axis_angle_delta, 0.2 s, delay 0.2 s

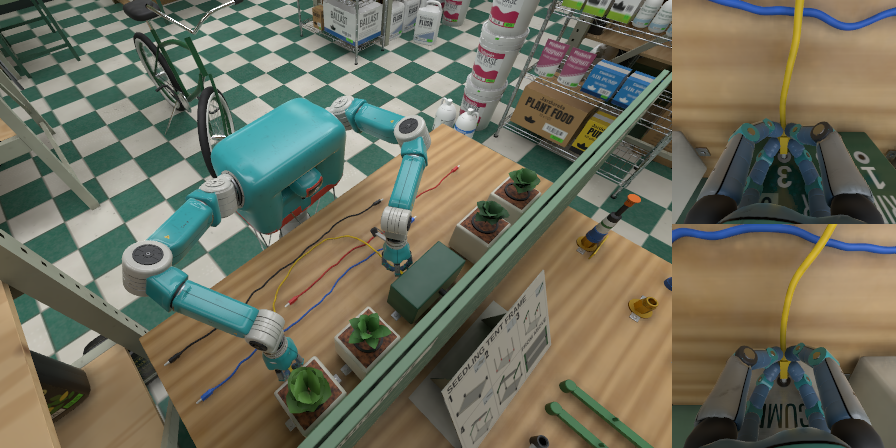R 506 -430 877, 14 -1 -99, 75 65 10, 11, tips 0 -11 122, 10 0 122, 0 14 123, -14 0 123. L 535 -8 877, 16 -2 -99, -65 75 -12, 11, tips 0 10 122, 10 0 122, 0 -14 123, -14 0 123. Base. Camera 770 -479 1791, -43 41 -80, 72 69 -3

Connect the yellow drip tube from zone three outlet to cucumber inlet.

right position: 1.0 0.0 -0.1; gripper: 0.0; thumb: 0.0 2.0 -1.4; index: -2.9 0.0 -2.2; middle: 0.0 -3.0 -2.2; ring: 3.1 0.0 -2.2
left position: 1.1 0.0 0.1; rotation: 0.03 -0.93 0.36 0.1; gripper: 0.0; thumb: 0.0 -2.2 -1.7; index: -3.3 0.0 -2.8; middle: 0.0 3.4 -2.7; ring: 3.4 0.0 -2.8
